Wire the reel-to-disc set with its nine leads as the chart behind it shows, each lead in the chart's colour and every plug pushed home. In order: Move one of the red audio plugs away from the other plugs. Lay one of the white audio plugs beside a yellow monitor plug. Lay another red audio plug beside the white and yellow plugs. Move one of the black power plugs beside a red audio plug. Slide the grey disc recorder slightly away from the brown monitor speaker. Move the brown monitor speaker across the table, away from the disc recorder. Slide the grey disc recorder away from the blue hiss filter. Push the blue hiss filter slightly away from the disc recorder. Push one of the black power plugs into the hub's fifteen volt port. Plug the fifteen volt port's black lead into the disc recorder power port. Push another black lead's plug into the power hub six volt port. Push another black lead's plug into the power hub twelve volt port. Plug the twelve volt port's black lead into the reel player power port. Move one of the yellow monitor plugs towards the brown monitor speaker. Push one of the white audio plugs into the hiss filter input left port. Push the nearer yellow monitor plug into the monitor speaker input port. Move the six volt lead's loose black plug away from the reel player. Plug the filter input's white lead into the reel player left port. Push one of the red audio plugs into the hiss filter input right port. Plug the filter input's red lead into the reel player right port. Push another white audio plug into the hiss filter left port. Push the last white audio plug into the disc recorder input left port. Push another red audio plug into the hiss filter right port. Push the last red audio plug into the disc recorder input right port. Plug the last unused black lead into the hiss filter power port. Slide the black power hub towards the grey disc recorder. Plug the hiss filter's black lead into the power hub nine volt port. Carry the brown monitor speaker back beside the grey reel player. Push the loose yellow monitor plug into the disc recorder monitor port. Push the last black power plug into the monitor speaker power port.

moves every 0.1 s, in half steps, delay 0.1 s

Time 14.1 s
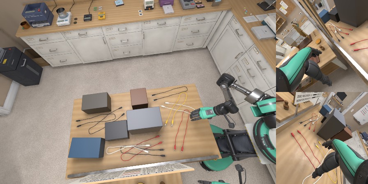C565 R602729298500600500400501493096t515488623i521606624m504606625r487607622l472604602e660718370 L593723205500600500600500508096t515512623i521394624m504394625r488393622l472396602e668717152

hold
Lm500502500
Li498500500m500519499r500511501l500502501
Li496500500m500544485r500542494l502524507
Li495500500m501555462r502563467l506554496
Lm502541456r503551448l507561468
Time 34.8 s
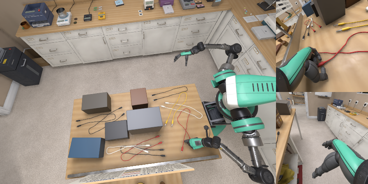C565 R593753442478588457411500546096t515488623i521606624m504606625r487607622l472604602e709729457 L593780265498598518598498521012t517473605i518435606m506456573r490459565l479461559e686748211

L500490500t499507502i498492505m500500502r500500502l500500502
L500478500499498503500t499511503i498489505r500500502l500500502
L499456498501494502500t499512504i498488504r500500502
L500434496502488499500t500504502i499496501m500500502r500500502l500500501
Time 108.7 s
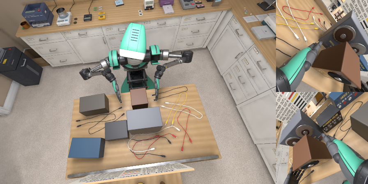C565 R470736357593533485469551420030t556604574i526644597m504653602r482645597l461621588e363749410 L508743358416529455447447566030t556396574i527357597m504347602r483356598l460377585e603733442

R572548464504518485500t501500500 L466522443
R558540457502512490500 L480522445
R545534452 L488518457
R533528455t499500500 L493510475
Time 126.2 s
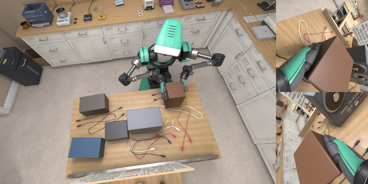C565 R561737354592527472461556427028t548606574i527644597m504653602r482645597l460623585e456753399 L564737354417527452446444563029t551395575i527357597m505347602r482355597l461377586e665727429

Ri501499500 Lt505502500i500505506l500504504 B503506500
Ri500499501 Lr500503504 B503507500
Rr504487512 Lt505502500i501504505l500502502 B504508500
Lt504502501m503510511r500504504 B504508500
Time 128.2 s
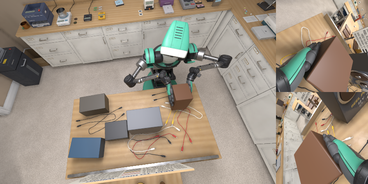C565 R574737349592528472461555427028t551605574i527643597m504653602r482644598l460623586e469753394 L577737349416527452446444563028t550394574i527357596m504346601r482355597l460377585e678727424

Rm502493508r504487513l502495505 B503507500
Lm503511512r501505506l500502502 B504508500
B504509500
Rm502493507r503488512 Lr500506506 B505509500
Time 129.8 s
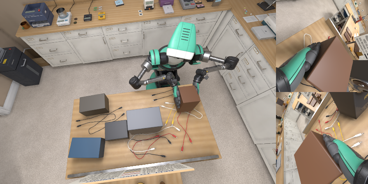C565 R586737344592528472460556427027t551606574i526643598m504653603r482644598l460622586e481752390 L589737344417527452446444563028t549394574i526356597m504347601r482355597l460377585e690727420

Ri501500499m502495503l502497503 Lt502501501m503512512 B501503500
Ri501500499l502497503 Li502506506 B502505500
Ri501500498r504490510l503497503 Lt501501500m503513512r502507507l501502502 B503506500
Rt502499500i502500498l503497502 Lt501500500m503512511r502507507l501501501 B504507500
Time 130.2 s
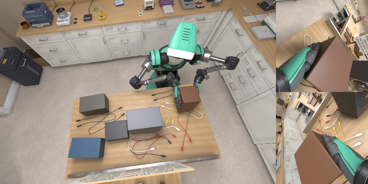C565 R588737344592528472461555427027t550606574i526643598m505652602r482644598l460622586e482752389 L591737344417528452446444563027t549394574i526357597m504347602r481355597l459377585e691727419

Ri502500498m501497503l503497502 Lt501500500r502507508 B504507500
Rt503499500i502501497m501496505r504490510l503497502 Li503506506m503512512l501502502 B504508500
Rt503499500i502502496m501497504l502497502 Lt502501501r503507508 B504509500
Ri502502495m500496506l502498501 B505510500
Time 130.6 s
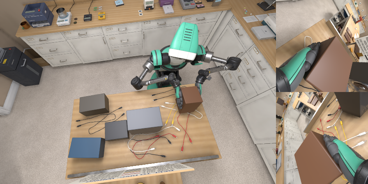C565 R591737343592528472461555427027t550606574i527644597m505652601r482645598l460623586e486752388 L594737343417527452446444563027t549394574i526357597m504347602r482355597l460377585e694727418

Ri501503494r504489510l502498500 Lt503502501m503512512r503507507 B505510500
Rm500494507l502499499 Lt504502501i503505506l501502502 B505509500
Ri500502496m500494507l502498501 B504509500
Ri499498503m500494507l501498501 Lt504502501m503511511l501502502 B504508500
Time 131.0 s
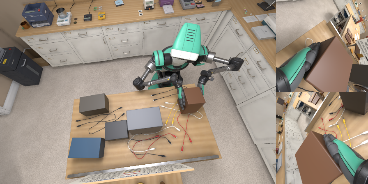C565 R596736341592528472461556426029t549606574i528646592m505654601r482646596l461624583e490753386 L598738341416527452446444563027t550394574i527357597m504347603r482356598l460378586e698727417

Ri499498504 Lt504502501i502505505 B503507500
Ri499497505m499494508r504487513 Ll500502503 B503505500
Rt503498501m499493508l500498503 Lt506503501m503510510 B502504500
Ri500498502m499493508 Lr502506506l500501502 B502503500
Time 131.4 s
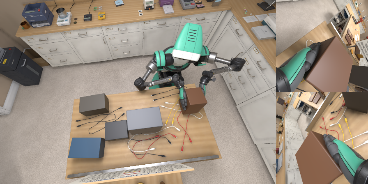C565 R599736340592527472461556427029t549606574i527645595m505655600r482646595l461624582e493753385 L601738340416527452446443563027t550394574i527357597m504347603r482356598l461378586e702727415

Ri500499501m499492509r504486514l499497504 Lt507503500m503510509l500501501
Ri500499501m499493508r504486514 Lt506503500l500501501
Rt504499500i500498502r504485514l499497504 Lr502505506 B501502501
Rm499492508 Lt506502500l500501500 B502503500
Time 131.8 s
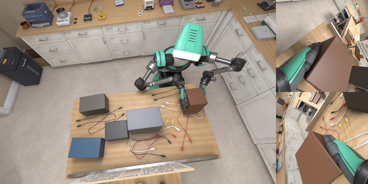C565 R599736340592527472461556427029t548606574i527644596m505655601r482646596l460624583e494753385 L602738340416527452446443562028t549395574i527357597m505347602r483355598l461378586e702727415

Ri500498502l500497504 Ll499500500 B502505500
Ri500498502r505485514l500497504 Lt505502501i501505505m502510510r501505505l499501501 B502506500
Ri500498503m500493507l500498503 Lt503501501 B503507500
Rl500497504 Li501505505r501505505 B504507500
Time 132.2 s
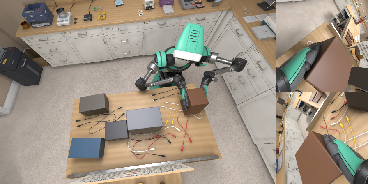C565 R601736339592527472461555426028t548606574i527644596m504654602r482645597l460623584e496753384 L604738339416527452446443562028t550395574i527356597m505347602r483355597l460377585e704727415

Lt502501500m502510510r501506506 B504508500
Rl500496504 Lr502506507 B505509500
Ri500498502 B505510500
Rl500496504 Lm502511511r502507507 B505510500
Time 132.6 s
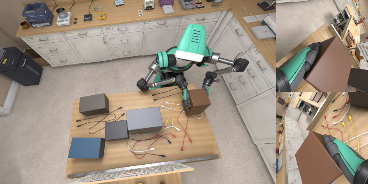C565 R605736338592527472461556426028t548606574i527644597m504654602r482645597l460623584e499753383 L608737338416527452446443562028t548394574i527356596m504346601r482354597l460377585e708727413

Rm500493507 Lt503501501r502506506 B505509500
Rr506485514 Lr502506506 B505509500
Rl500496505 Lr502507507 B504509500
Lm503511511 B504508500
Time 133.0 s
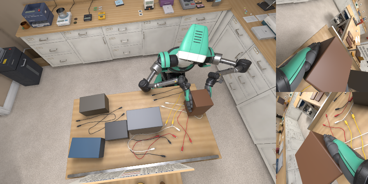C565 R609737336592527472461555426028t548606574i527644597m504653602r482645597l460623584e503753381 L612737336416527452446444562028t549394574i526356596m504346601r482355597l460377585e712727412

Li502506506l501502502 B504507500
Rm500493508 Lt503502501 B503506500
Rr506485514l500497504 Lr503507507 B502505500
B502504500
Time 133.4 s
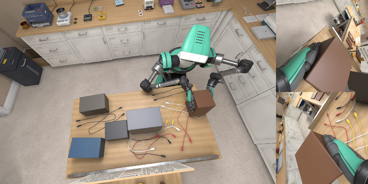C565 R612737335592528472461555426028t548606574i527644597m504654602r482645597l460623585e507753380 L615738335416527452446444562027t549394574i526357596m504346602r482355597l460377585e715727410

Rl500497503 Li502506507r503507508
Rt504498501m500493507l500496504 Lt503501500m503511511
Rl501496505 B501502500
Rl500497503 Li502506506
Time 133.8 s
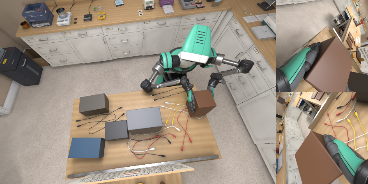C565 R613737335592528472461555427028t548606574i527643597m504653602r482645598l460623586e508753380 L616737334417527452446444562028t548394574i527356597m504346602r483355597l460377585e716727410

B501502500
Rt504499500 Lt502501501
Lr502507507
Rl500497502
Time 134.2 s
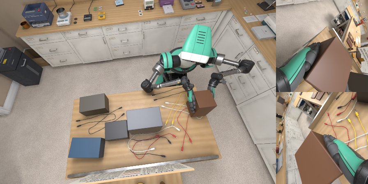C565 R614737334592528472461555426028t549606575i527643597m504653602r482644598l460622586e509752379 L617737334417527452446444562027t548394574i527357597m504346602r483355597l460377585e717727410

Rl501497502
Rt504499500i501498502l501498501
Rl501499500
Rr505486512l500500499 Lt503501500r502508508
Rt503499500m501494506l500500498
Rt503498500l500501497
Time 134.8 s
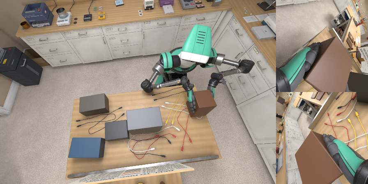C565 R614737334592528472461555427028t552605574i527643597m504653602r482644598l460623585e509752379 L617737334417527452446444562027t548394574i527357597m504346602r483355597l460377585e717727410

Rl500501496
R500496500500500500500t504498500r505486513l500502496 L500496500500500500500
R501496488t503499500l500502496 L501496488l501502502
R511494469t502500500i500500501l500500501 L501494467l500500501
